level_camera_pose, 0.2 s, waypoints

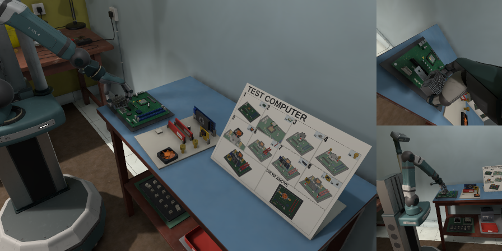R -292 651 1061, 13 97 -22, 86 1 52, 53, tips 15 11 124, 20 78 125, 4 79 125. Base. Camera 735, 0 59 81, 100 0 0
R427663515513597478586501552053t500500500i500500500m500500500 B500500500

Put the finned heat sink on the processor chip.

R434663523513597478585500552038t501526496i500481496m500490498
